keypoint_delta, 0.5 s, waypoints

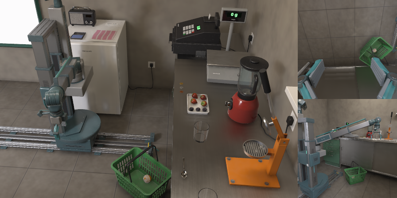R -469 1109 1207, 0 100 0, 9 0 100, 96. Base. Camera 2053, 0 59 81, 100 0 0

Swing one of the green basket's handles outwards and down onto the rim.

R500533500
